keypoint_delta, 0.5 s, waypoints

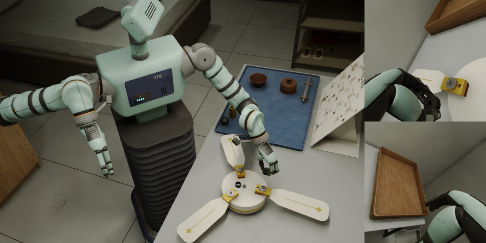R -283 706 636, 0 100 0, 37 0 -93, 81, tips 13 -10 103, 18 89 104, 3 90 105. L 214 1010 808, 1 100 0, -61 1 79, 19, tips 14 -21 104, 19 -53 106, 4 -52 104. Base. Camera 1938, -6 67 74, 100 10 0

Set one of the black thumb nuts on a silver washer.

R499500500500501500500501500 L481508451505501486494501515t502480494i498516494m500505498 B500500500
